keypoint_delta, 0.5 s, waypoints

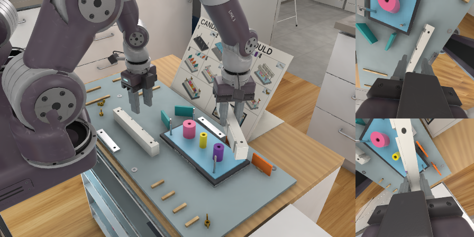R 138 518 675, 0 100 -1, 99 0 12, 27. L -109 547 785, 0 100 0, -67 0 -75, 40. Base. Camera 687, 0 61 80, 100 0 0

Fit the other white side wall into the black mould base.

R478508554513500486485500514 L468561512491499509506499492 B500500500
